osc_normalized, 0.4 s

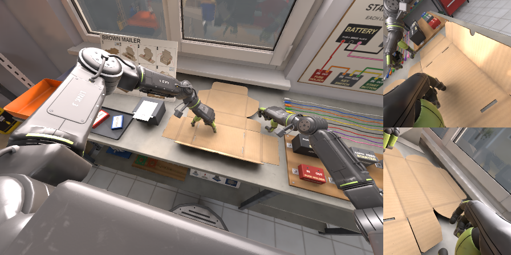R 603 -190 31, 22 16 -96, 76 59 27, 30, tips 16 15 107, 16 77 108, 6 43 75, -10 40 66, -21 39 60. L 506 73 14, 1 -2 -100, 6 100 -2, 69, tips 16 12 122, 15 -100 125, 6 -44 74, -10 -40 66, -22 -39 60. Base. Head 16 54. Camera 92 19 594, 56 16 -81, 28 -96 0

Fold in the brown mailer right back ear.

[0.057, 0.025, -0.078, -0.047, 0.077, 0.431, 0.44, -0.002, 0.005, 0.005, 0.006, -0.006, -0.003, 0.000, 0.007, -0.002, 0.000, 0.006, -0.001, -0.003, 0.000, -0.008, 0.000, 0.000, 0.000, 0.000, 0.000, 0.000, -0.12, 0.000, 0.000, 0.000, 0.000, 0.000, 0.000, 0.000, 0.000, 0.000, 0.000, 0.000, 0.000, 0.000, 0.000, 0.000, 0.000, 0.000, 0.000, 0.000, 0.000]
